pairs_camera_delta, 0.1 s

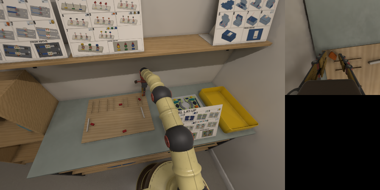R 15 -26 1126, 0 64 77, 10 76 -64, 45. Base. Camera 904, 0 -64 -77

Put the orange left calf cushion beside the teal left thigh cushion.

position x=+0 y=+6 z=+7 rotation rx=+0.0 ry=-0.4 rz=+0.0 | base forward=+0 left=+0 turn_left=+0.0
